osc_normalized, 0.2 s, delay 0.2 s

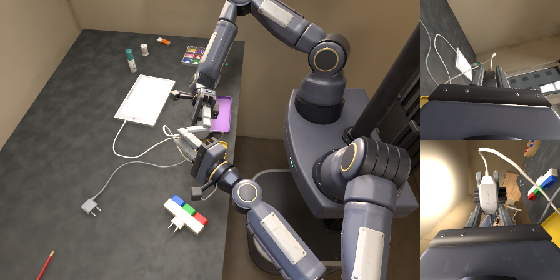R 450 57 946, -3 99 17, 28 17 -94, 39. L 508 99 970, 70 -71 8, -27 -16 95, 26. Camera 439 549 1561, 0 -60 -80, -100 1 0

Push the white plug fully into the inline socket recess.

[0.000, 0.000, 0.000, 0.000, 0.000, 0.000, 1.00, 0.012, 0.003, 0.001, 0.000, 0.000, 0.000, 0.20]
